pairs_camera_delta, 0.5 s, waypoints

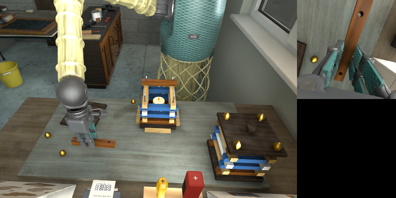R -223 152 682, 0 75 66, -9 66 -75, 21. Base. Camera 1514, 0 -74 -67

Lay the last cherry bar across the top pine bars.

position x=+133 y=-137 z=+2 rotation rx=+0.3 ry=-0.7 rz=-1.0 grip=-21 | base forward=+0 left=+0 turn_left=+0.0
